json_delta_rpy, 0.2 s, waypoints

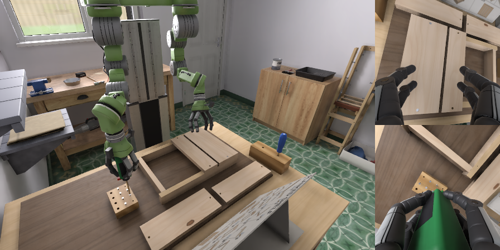R 464 -333 184, 3 0 -100, 80 60 2, 19, tips 20 -16 144, 18 18 146, -18 16 145, -18 -17 145. L 356 112 157, 43 -21 -88, 12 -95 29, 87, tips 19 51 146, 18 -51 147, -18 -51 147, -18 51 147. Base. Camera 1035 -423 700, -72 47 -52, 55 83 -1

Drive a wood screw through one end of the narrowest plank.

{"right": {"position": {"x": -0.9, "y": 0.3, "z": -2.5}, "rotation": {"roll": 0.1, "pitch": 0.2, "yaw": -0.1}, "grip": 0.03, "thumb": {"thumb_x": -1.6, "thumb_y": 36.1, "thumb_z": -23.6}, "index": {"index_x": 0.0, "index_y": -53.0, "index_z": -43.0}, "middle": {"middle_x": 0.0, "middle_y": -50.6, "middle_z": -41.8}, "ring": {"ring_x": 4.0, "ring_y": 51.9, "ring_z": -41.9}}, "left": {"position": {"x": 0.3, "y": -0.3, "z": 0.0}, "thumb": {"thumb_x": 0.0, "thumb_y": 0.2, "thumb_z": 0.0}, "index": {"index_x": 0.0, "index_y": -0.3, "index_z": 0.0}, "middle": {"middle_x": 0.0, "middle_y": -0.3, "middle_z": 0.0}, "ring": {"ring_x": 0.0, "ring_y": -0.1, "ring_z": 0.0}}, "base": {"forward": -0.1, "left": 0.0, "turn_left": 0.0}}
